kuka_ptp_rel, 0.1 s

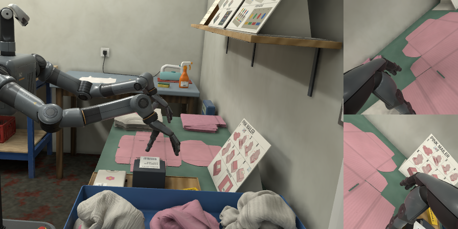R joints 56 27 -29 61 33 -70 20, 776 -215 92, -2 -7 -100, 100 9 -3, 96, tips 17 -13 122, 29 106 123, 6 107 125, -18 107 121. L joints 51 31 -24 69 33 -79 26, 743 250 97, -10 -1 -100, -99 -5 10, 96, tips 17 13 122, 29 -106 123, 6 -107 125, -18 -107 121. Torso joints 588. Base. Camera 785 -1640 626, 1 97 -26, 100 1 8

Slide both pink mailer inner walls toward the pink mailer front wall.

R: PTP_REL {A1 0.14, A2 -0.03, A3 0.13, A4 -0.10, A5 0.82, A6 -1.02, A7 0.55}
